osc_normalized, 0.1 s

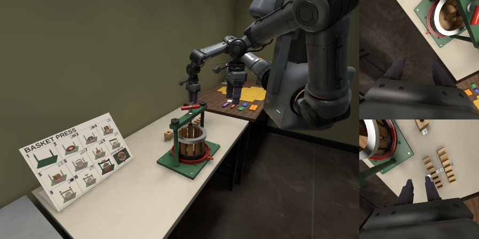R 471 -310 251, 0 1 -100, 65 -76 0, 32. L 294 52 396, 1 0 -100, 17 -99 0, 70. Base. Camera 465 823 664, 8 -90 -44, -100 -8 -2

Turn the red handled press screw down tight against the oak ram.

done
